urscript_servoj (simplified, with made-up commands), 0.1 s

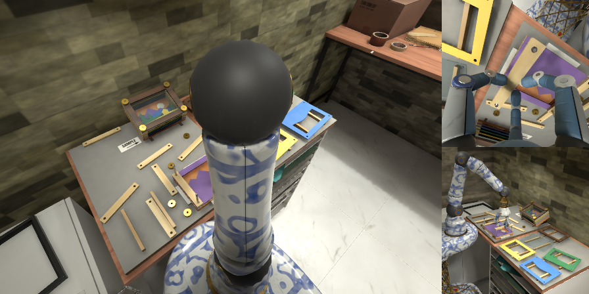R joints -4 6 -40 128 3 46 -127, 333 -194 97, 1 -4 -100, 1 100 -4, 24, tips 0 -23 133, 16 10 131, -15 10 131. Torso joints 544. Base. Camera 0 103 664, 50 -40 -77, -63 -78 0
servoj([-0.0717, 0.0988, -0.6962, 2.2256, 0.0454, 0.8102, -2.2174])
rq_move(211)
set_thumb([0.000, -0.023, 0.133])
set_index([0.016, 0.010, 0.131])
set_middle([-0.015, 0.010, 0.131])
set_torso([0.544])
set_base([0.000, 0.000, 0.0000])

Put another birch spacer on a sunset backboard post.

servoj([-0.0448, 0.1600, -0.6821, 2.2604, 0.1063, 0.7272, -2.2728])
rq_move(218)
set_thumb([0.000, -0.021, 0.131])
set_index([0.016, 0.009, 0.130])
set_middle([-0.015, 0.008, 0.131])
set_base([0.000, 0.000, -0.0001])
